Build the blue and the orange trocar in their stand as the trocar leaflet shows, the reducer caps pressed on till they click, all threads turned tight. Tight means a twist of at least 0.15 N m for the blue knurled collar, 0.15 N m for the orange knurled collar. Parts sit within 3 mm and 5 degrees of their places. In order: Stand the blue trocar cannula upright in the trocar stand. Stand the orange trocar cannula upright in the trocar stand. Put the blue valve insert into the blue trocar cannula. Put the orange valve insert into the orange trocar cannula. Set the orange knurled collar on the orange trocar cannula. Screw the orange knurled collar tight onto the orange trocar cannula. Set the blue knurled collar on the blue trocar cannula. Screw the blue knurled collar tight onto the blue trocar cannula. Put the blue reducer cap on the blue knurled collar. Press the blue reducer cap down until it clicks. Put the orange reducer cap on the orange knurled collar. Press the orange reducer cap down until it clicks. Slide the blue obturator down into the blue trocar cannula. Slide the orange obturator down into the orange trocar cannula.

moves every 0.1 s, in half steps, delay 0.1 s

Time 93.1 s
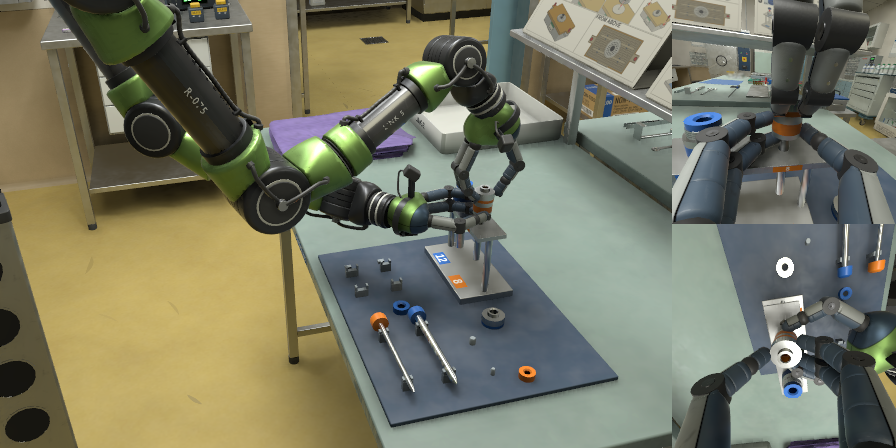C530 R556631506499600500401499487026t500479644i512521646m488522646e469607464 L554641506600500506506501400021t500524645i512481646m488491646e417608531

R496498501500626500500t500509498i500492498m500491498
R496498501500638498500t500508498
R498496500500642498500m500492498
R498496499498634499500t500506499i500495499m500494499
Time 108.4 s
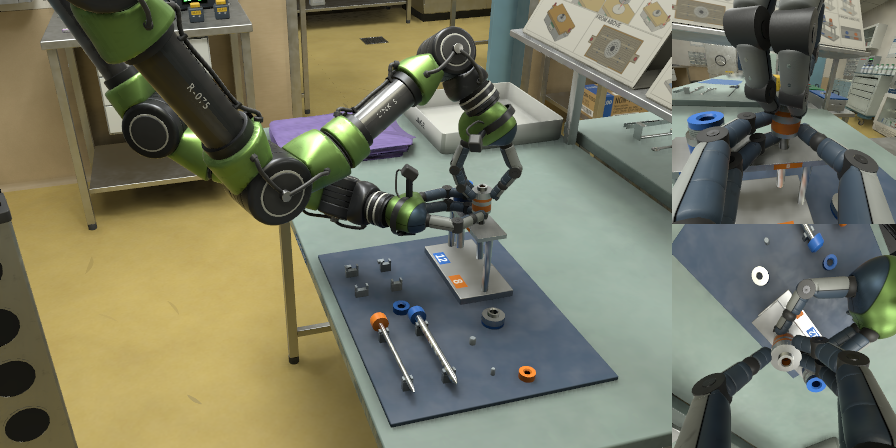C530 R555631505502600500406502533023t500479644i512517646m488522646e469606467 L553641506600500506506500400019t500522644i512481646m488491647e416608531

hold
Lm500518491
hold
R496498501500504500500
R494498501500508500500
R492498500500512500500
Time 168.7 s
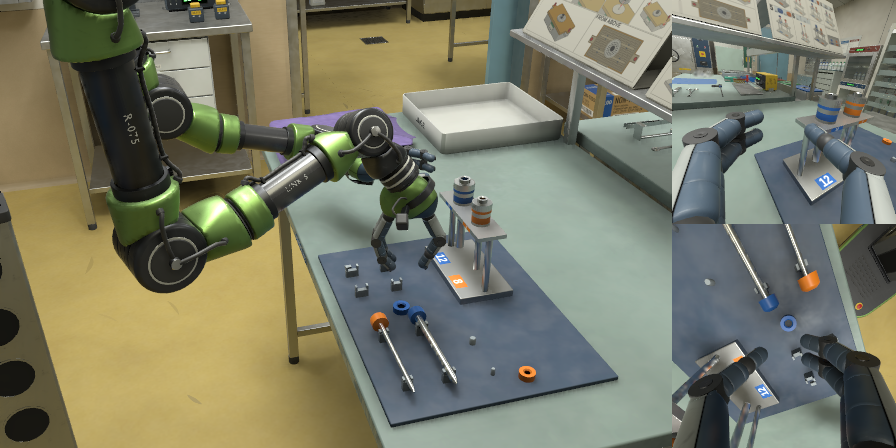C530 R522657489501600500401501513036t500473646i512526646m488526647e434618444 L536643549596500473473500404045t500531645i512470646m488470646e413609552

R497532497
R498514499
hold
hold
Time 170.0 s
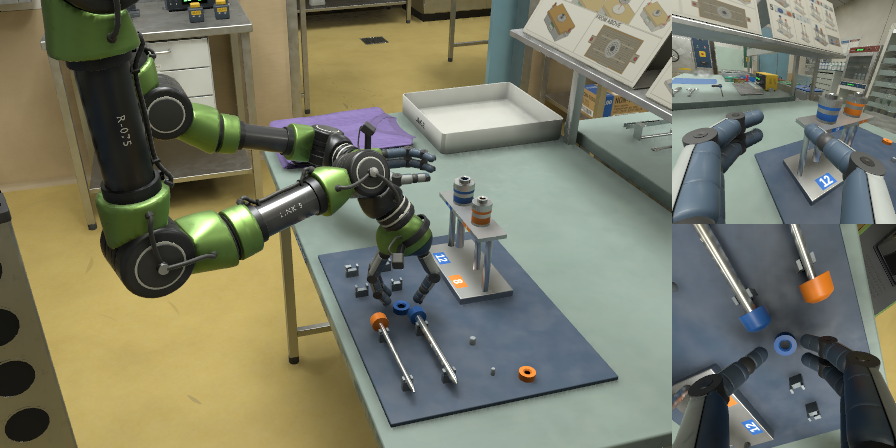C530 R521672488500600500401500512036t500473646i512526646m488526647e431618442 L536643549596500473473500404045t500531645i512470646m488470646e413609552

R498514499t500506500m500495500
R498506499t500506500i500495500m500495500
Rt500506500i500495500m500495500
Rt500506500m500495500
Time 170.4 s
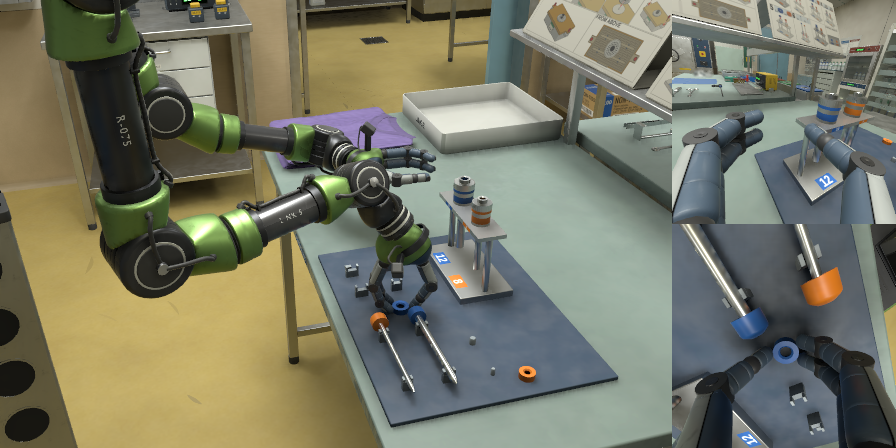C530 R521676488500600500401500512023t500480646i512520646m488520647e431618442 L536643549596500473473500404045t500531645i512470646m488470646e413609552

Rt500502499i500499500m500499500
Rt500508496i500495498m500495498
Rt500514493i500490496m500490496
R498490500t500518492i500487495m500487495
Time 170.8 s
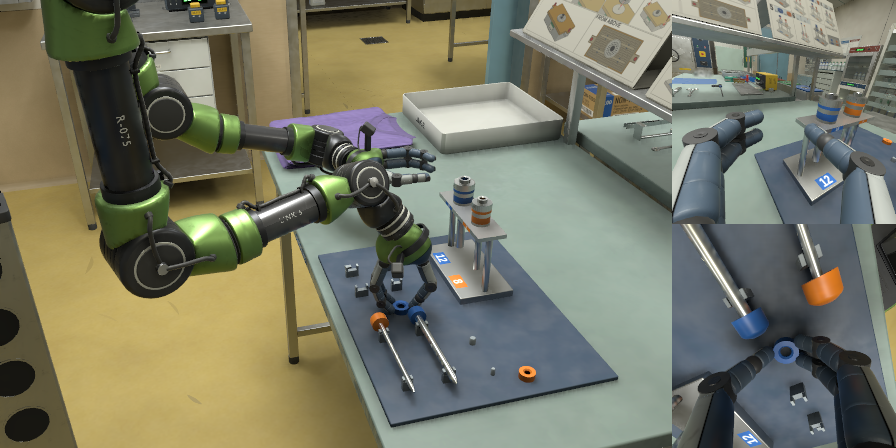C530 R521676488501600500401501512020t500482645i512519647m488519647e431618442 L536643549596500473473500404045t500531645i512470646m488470646e413609552

R498470500m500487495
R503442505t500515494i500487495m500486495
R510416514500502502500
R524394529
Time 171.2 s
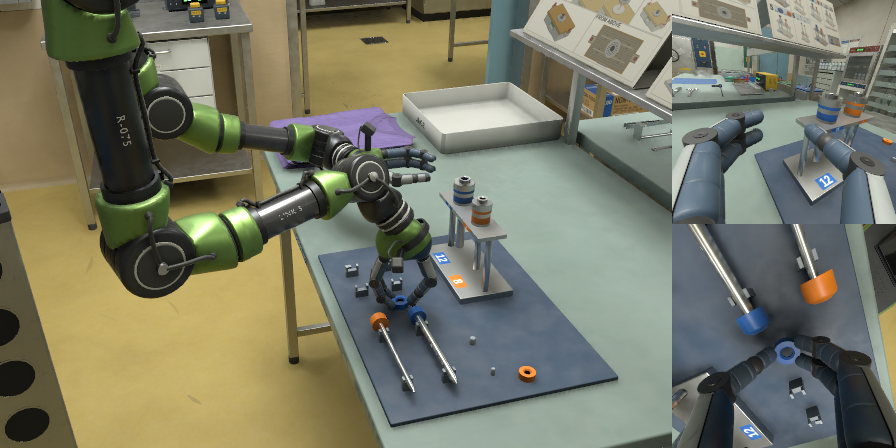C530 R521672488500600500401500512018t500484644i512519646m488519646e431618442 L536643549596500473473500404045t500531645i512470646m488470646e413609552

R541380548501504504500
R553374563501506504500
R561374574501506504500
R567378580501506504500
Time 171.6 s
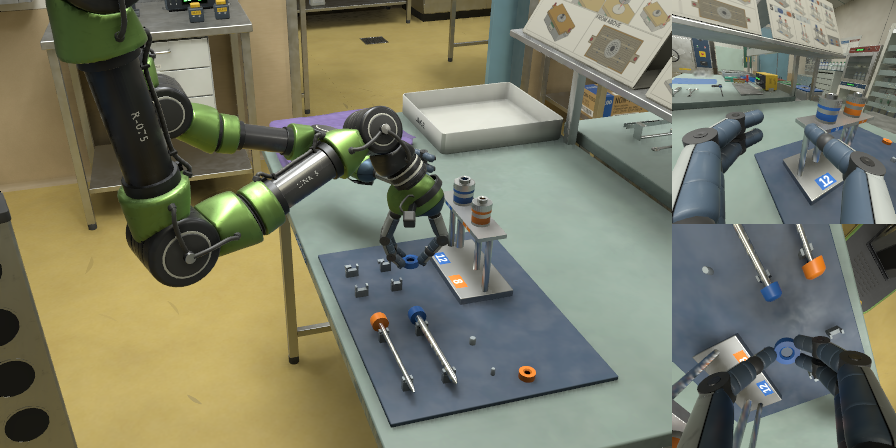C530 R527653495499600501401499514018t500484644i512519646m488519646e441618449 L536643549596500473473500404045t500531645i512470646m488470646e413609552

R570382584501506504500
R573390589501506504500
R576396593502506501500
R571418590502506501500
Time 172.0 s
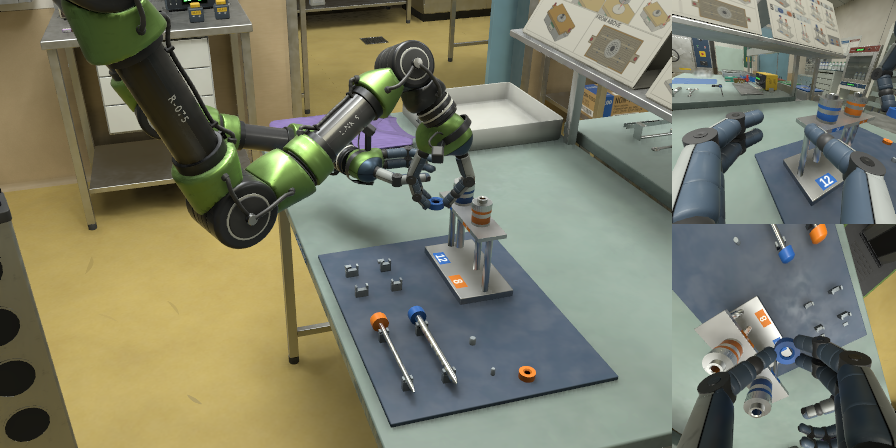C530 R539634509497600501402496517018t500484644i512519646m488519646e459611464 L536643550596500473473500404045t500531645i512470646m488470646e413609552

R565448579502504501500
R547482558
R527508533502502500500
R510522514
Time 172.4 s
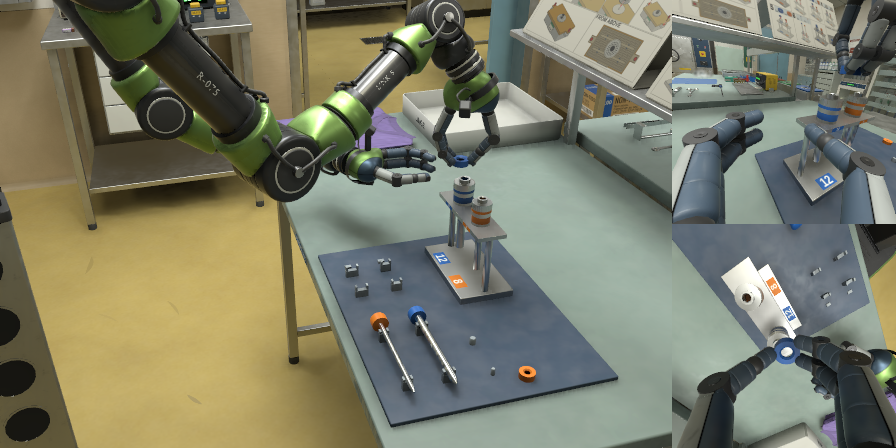C530 R550623523495600502402495520018t500483644i512519646m488519646e473601476 L536643550596500473473500404045t500531645i512470646m488470646e413609552

R500524502
R498522499500500500500
R498520499
R498516499
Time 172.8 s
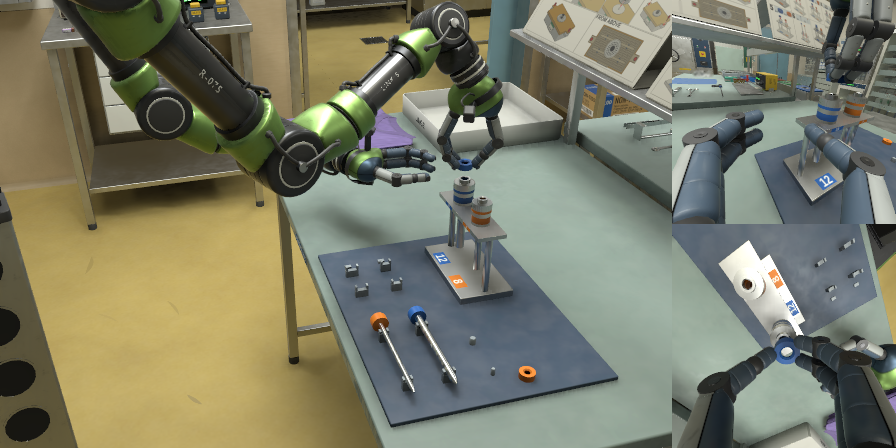C530 R551627525495600503402495520018t500484644i512519646m488519646e473600476 L536643549596500473473500404045t500531645i512470646m488470646e413609552

hold
hold
hold
Rt500514495i500486495
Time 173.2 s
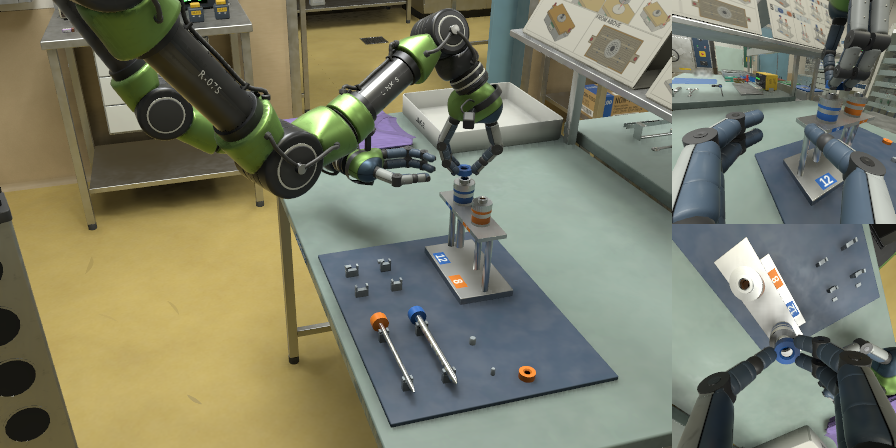C530 R551629525495600502402495520018t500484644i512519646m488519646e473601476 L536643550596500473473500404045t500531645i512470646m488470646e413609552

hold
hold
R500498500
R502500500498500499500
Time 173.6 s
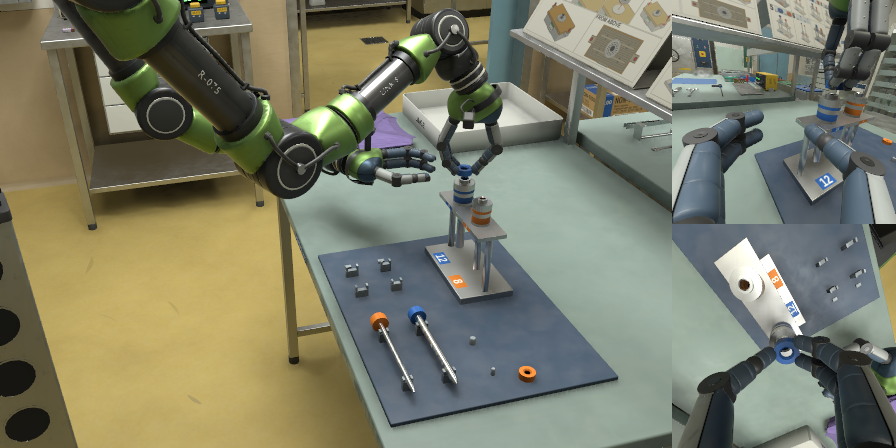C530 R551629525495600502402495520018t500483645i512519646m488518646e473601476 L536643550596500473473500404045t500531645i512470646m488470646e413609552

hold
R500502498
R500504498498502499500
R500508498
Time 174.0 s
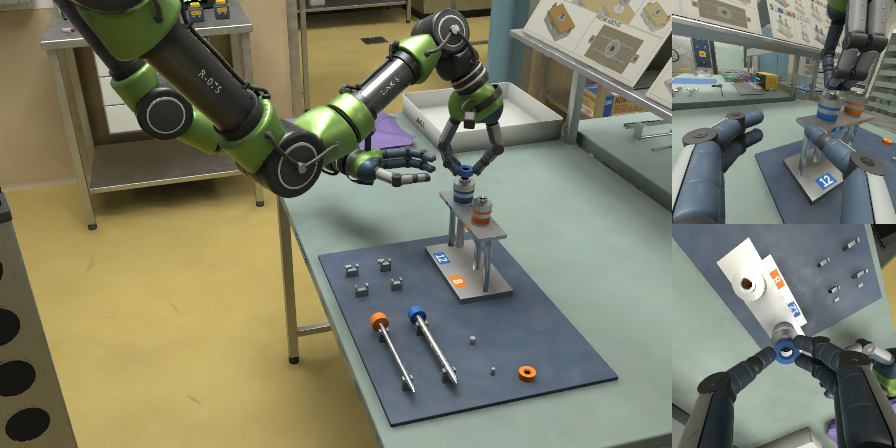C530 R552630525496600501402496521018t500483645i512519646m488518646e473601476 L536643550596500473473500404045t500531645i512470646m488470646e413609552

R498510499
R498510499
R498510499
R498510499
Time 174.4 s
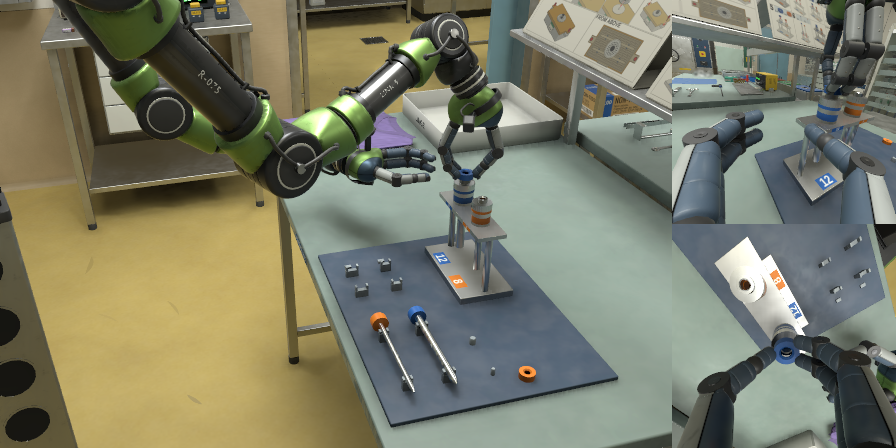C530 R552632525496600500402496521018t500483645i512519646m488518646e473601476 L536643550596500473473500404045t500531645i512470646m488470646e413609552

R498508499
hold
hold
hold
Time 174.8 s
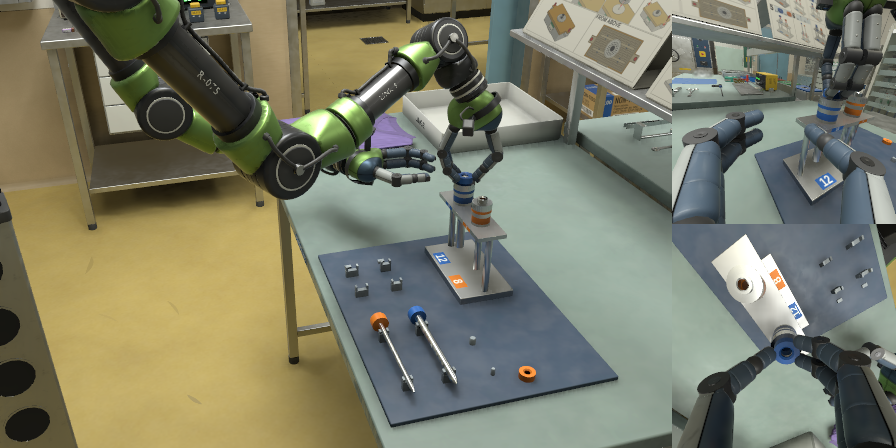C530 R552633525496600500402496521018t500483645i512518646m488518646e472601476 L536643550596500473473500404045t500531645i512470646m488470646e413609552

hold
Rt500507498i500493498m500493498
R498500500t500501500i500499500m500499500
Rt500499500i500502500m500502500
R498498499t500498500i500503500m500503500
R500492498t500497500i500503500m500503500
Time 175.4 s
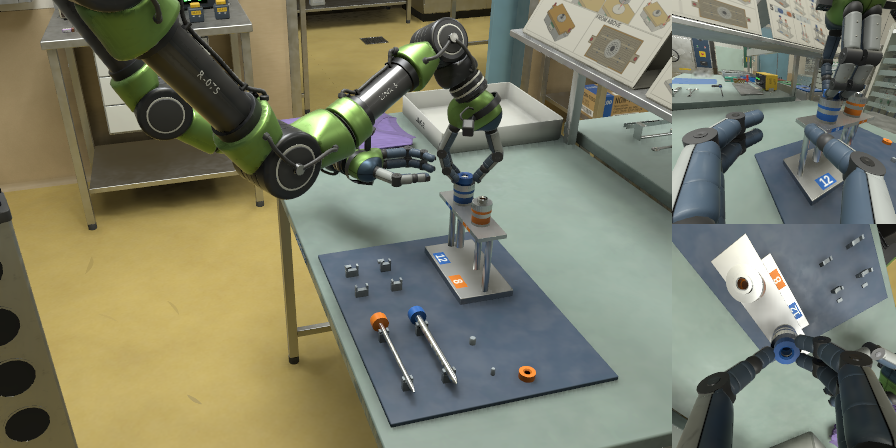C530 R552633525496600500402496521022t500481645i512520646m488520647e472601476 L536643550596500473473500404045t500531645i512470646m488470646e413609552

R500488498
R498480499t500497500
R498478499t500497500m500501500
R503478497501498496500
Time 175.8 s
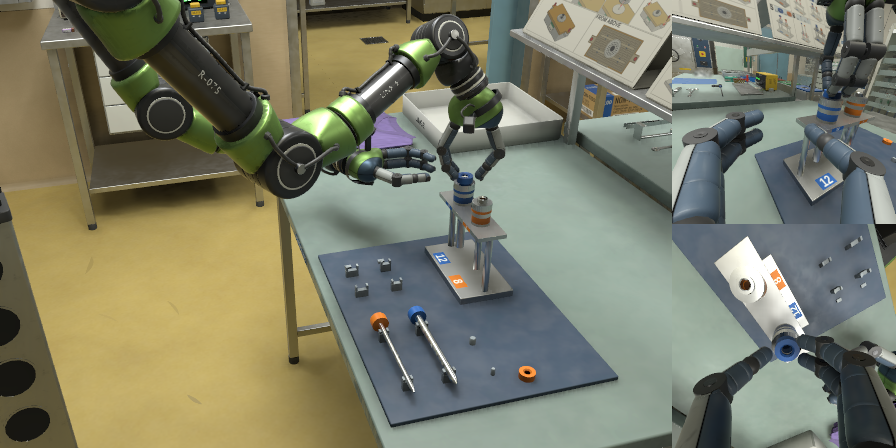C530 R552631525496600501402496521027t500478645i512523646m488522647e473601476 L536643550596500473473500404045t500531645i512470646m488470646e413609552

R512484497500498492500t500498500m500501500
R519492493
R521498493i500501500
R517504494
